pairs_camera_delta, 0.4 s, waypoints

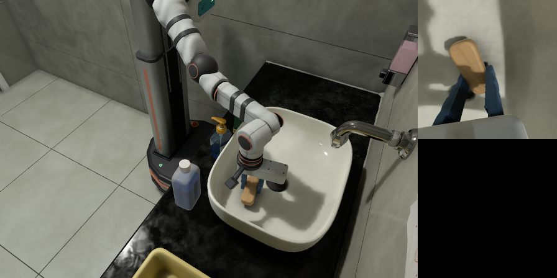R 109 135 870, 0 68 73, -94 -24 22, 35. Camera 1534, 0 -67 -74

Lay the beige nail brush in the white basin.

position x=-2 y=+0 z=+1 rotation rx=+0.1 ry=+0.3 rz=+0.1 grip=+17
